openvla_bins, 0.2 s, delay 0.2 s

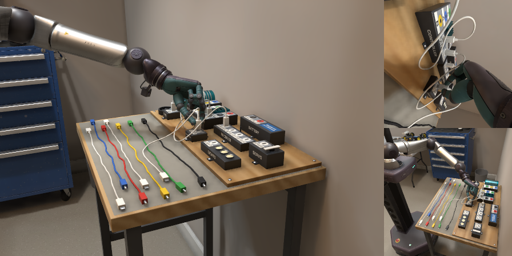R 14 -22 968, 31 85 -42, 92 -17 35, 2, tips 15 35 124, 16 59 126, 7 45 63, -10 43 56, -22 42 51. Base. Camera 1190, -2 -94 -34

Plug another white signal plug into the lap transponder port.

127 130 129 130 130 126 0 128 128 128 128 128 128 128 128 128 128 128 128 128 128 128 128 128 128
